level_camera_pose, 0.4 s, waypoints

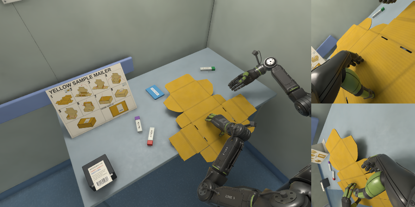R 435 770 810, -78 8 -62, -32 80 50, 62, tips 15 9 125, 21 86 125, 4 85 126, -12 87 122, -27 89 109. L 299 886 589, -13 97 23, 35 26 -90, 89, tips 14 5 124, 21 -98 126, 4 -99 126, -13 -99 122, -28 -98 106. Base. Camera 1687, -4 75 66, 100 5 0
R609693453422508438468580550062t500500500i500500500m500500500r500500500l500500500 L575722397487597523535526410089t500500500i500500500m500500500r500500500l500500500 B500500500

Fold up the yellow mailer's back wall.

R609693453422508438468581550062 L575724396477589539531544416088t502497500i500500499m501497500r500501500l500499500
